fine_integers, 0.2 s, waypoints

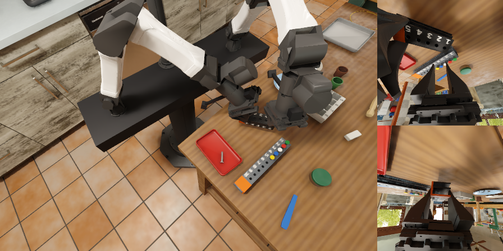R 388 76 880, 53 46 -71, -64 77 2, 40. L 477 105 931, 31 -13 -94, 45 89 3, 27. Camera 591 -253 1468, -43 21 -88, 55 83 -7
38764,7626,88044,-7983,22503,3590,3995,47702,10533,93126,6474,27224,-777,2730

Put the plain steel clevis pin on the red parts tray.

39463,8008,86295,-7414,22861,3288,2995,48313,14352,94037,5261,27309,-530,2730
